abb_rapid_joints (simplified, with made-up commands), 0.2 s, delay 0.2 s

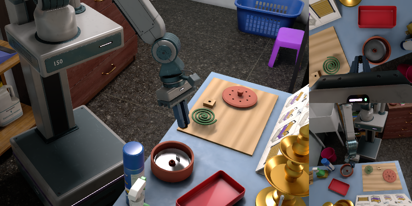R joints 9 46 22 98 138 -23 35, 669 66 819, 34 3 -94, 10 -100 1, 11. Torso joints 485. Camera 1251 -527 1539, -60 50 -62, 64 77 0
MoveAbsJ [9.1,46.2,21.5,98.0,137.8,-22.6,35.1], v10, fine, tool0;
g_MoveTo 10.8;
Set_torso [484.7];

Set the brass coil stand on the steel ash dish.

MoveAbsJ [13.0,52.0,19.2,91.9,138.3,-21.9,33.4], v200, fine, tool0;
g_MoveTo 5.9;
